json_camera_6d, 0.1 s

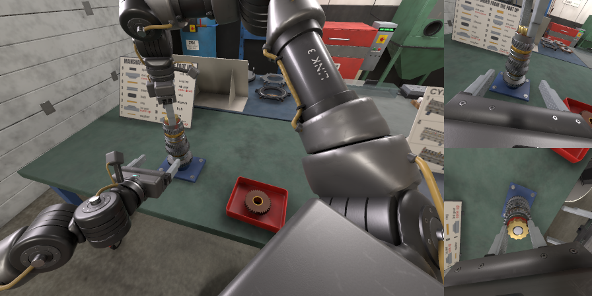R -157 -95 551, 0 75 66, 29 63 -72, 40. L -179 39 508, 17 -43 89, 99 11 -13, 94. Head -40 41. Camera 521, 0 -75 -66
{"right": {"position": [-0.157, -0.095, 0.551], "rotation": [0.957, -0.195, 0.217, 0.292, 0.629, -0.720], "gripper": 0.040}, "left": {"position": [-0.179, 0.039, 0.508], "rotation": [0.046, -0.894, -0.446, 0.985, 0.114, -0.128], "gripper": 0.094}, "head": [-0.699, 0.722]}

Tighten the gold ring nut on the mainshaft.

{"right": {"position": [-0.157, -0.095, 0.552], "rotation": [0.999, 0.031, -0.040, -0.051, 0.661, -0.749], "gripper": 0.027}, "left": {"position": [-0.179, 0.038, 0.508], "rotation": [0.046, -0.894, -0.446, 0.985, 0.115, -0.128], "gripper": 0.094}, "head": [-0.699, 0.722]}
